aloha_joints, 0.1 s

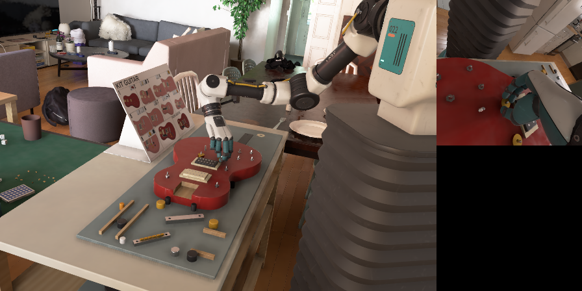R joints 10 37 83 72 -106 -104, 342 -378 69, -1 0 -100, -29 96 0, 14, tips 15 32 124, 24 61 125, 6 61 125, -10 40 62, -21 40 56. Torso joints 444. Base. Camera 611 740 604, -20 -90 -40, -98 18 9
[0.177, 0.645, 1.451, 1.259, -1.858, -1.816, 0.14, 0.015, 0.032, 0.124, 0.024, 0.061, 0.125, 0.006, 0.061, 0.125, -0.010, 0.040, 0.062, -0.021, 0.040, 0.056, 0.444, 0.000, 0.000, 0.000]

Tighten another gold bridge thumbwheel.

[0.027, 0.757, 1.570, 1.391, -1.560, -1.510, 0.00, 0.017, 0.050, 0.118, 0.023, 0.052, 0.122, 0.006, 0.054, 0.122, -0.010, 0.040, 0.059, -0.020, 0.040, 0.055, 0.444, 0.000, 0.000, 0.000]
